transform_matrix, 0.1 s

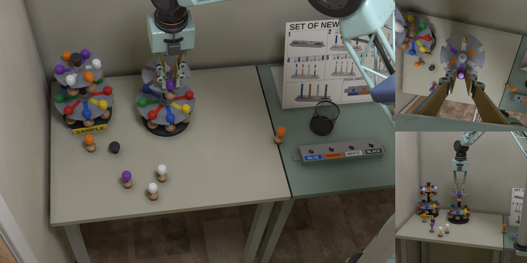R 616 629 1047, 0 1 -100, 5 -100 -1, 28. Camera -424 761 2296, 55 -12 -82, -15 -99 5
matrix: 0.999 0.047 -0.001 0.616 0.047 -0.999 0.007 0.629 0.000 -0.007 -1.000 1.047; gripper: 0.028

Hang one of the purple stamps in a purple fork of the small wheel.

matrix: 0.993 0.115 -0.003 0.617 0.115 -0.993 -0.001 0.621 -0.003 0.001 -1.000 1.046; gripper: 0.026
